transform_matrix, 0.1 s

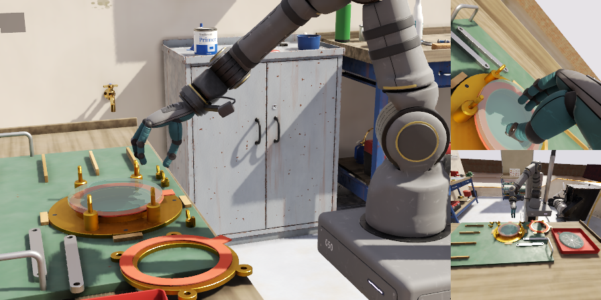R 436 -244 123, 23 0 -97, 97 -9 22, 30, tips 12 18 105, 18 60 105, 3 60 105. Base. Camera 645 873 476, -28 -92 -29, -95 30 -1
matrix: 0.085 0.971 0.225 0.436 0.996 -0.087 0.001 -0.244 0.021 0.224 -0.974 0.123; gripper: 0.030; thumb: 0.012 0.018 0.105; index: 0.018 0.060 0.105; middle: 0.003 0.060 0.105
base: 0.000 0.000 0.000

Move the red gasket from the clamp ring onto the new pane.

matrix: 0.139 0.990 0.035 0.456 0.990 -0.139 0.000 -0.231 0.005 0.035 -0.999 0.134; thumb: 0.013 0.018 0.105
